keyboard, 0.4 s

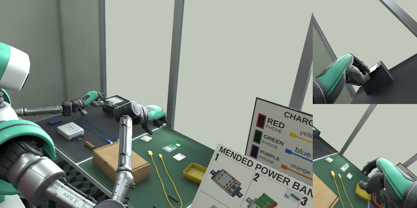R 16 520 964, 23 91 35, 52 -42 75, 24, tips 15 27 124, 24 66 125, 6 66 126, -10 40 66, -21 39 60. L -257 669 1505, 57 57 60, -39 82 -41, 2, tips 15 -36 125, 24 -52 126, 6 -53 126, -10 -40 66, -21 -39 59. Base. Camera 751, 2 40 92, 100 -5 0

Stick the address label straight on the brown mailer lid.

L> x2 thumb 1 -7 -4 index -1 3 -2 middle -1 4 -3 ring 0 1 -5 little 1 0 -3
